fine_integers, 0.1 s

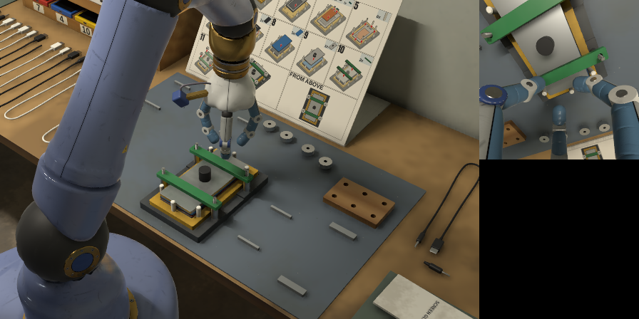R 466 69 94, -4 1 -100, 83 56 -3, 38, tips 0 -27 147, 23 13 147, -23 14 147. Base. Camera -268 -530 865, 60 47 -65, 63 -78 2
46573,6866,9417,-14507,-27447,213,3805,0,-2715,14689,2329,1344,14667,-2334,1364,14670,0,0,0

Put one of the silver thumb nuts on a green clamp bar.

52289,6490,8692,-9046,-29860,88,3801,0,-2724,14687,2344,1384,14658,-2301,1380,14668,20,-12,-2
